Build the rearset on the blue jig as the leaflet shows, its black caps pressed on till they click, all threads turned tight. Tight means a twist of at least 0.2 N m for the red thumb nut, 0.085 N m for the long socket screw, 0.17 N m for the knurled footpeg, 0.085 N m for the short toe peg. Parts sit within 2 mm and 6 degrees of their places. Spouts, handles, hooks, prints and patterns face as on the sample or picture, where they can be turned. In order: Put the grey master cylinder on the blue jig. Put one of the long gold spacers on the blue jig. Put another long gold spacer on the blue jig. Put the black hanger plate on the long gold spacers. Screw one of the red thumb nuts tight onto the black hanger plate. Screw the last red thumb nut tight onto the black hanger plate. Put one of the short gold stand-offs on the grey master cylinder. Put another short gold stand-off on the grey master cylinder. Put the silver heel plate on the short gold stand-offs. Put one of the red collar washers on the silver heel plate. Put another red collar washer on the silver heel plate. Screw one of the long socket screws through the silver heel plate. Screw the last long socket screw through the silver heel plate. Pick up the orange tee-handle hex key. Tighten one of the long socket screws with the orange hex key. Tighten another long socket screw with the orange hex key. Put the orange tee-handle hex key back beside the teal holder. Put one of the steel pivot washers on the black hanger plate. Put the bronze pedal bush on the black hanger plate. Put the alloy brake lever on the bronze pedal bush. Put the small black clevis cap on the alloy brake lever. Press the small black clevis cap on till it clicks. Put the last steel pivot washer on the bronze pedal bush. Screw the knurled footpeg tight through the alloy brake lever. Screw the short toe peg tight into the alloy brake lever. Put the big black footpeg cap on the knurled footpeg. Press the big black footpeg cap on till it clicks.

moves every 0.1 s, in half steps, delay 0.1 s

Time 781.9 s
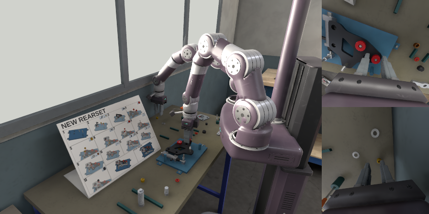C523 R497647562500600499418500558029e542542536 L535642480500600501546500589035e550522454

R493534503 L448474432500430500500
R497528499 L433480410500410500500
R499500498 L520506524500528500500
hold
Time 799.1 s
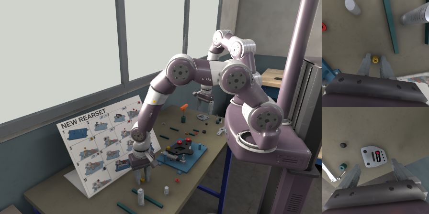C523 R575645571500600499441500581089e586524545 L480653418499600500409499458029e516536413

hold
hold
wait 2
L499484498
L503466501
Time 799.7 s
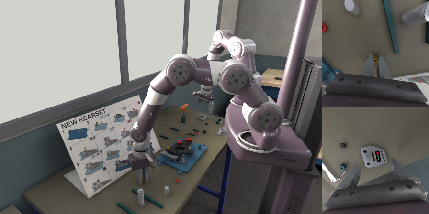C523 R575645571500600499441500581089e586524545 L480653418500600500409500459015e516536413

L522448517
L542440538
R502498499 L562448558
L577462573
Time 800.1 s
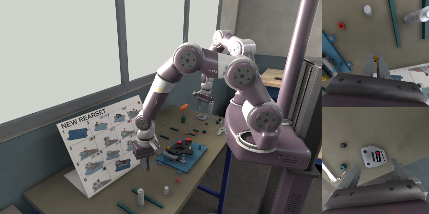C523 R575645571500600499441500581089e586524545 L486642424499600500409499459015e521527415

L584474581
L586480581
L588486580
L583492578
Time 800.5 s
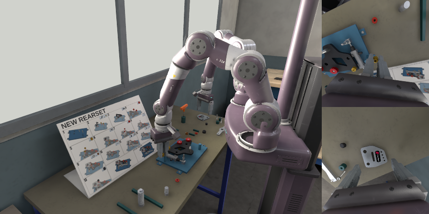C523 R575645571500600499441500581089e586524545 L503636441499600500409499459015e533519426

L570504567
L558514553
L537520531
L518520514
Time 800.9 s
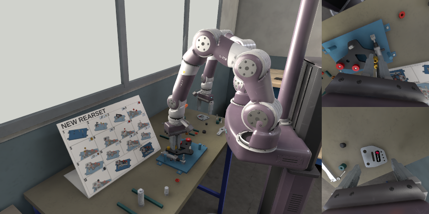C523 R575646571500600499441500581089e586524545 L517638455499600500409499459015e541518435

L508512503
hold
hold
L501498497501500502500
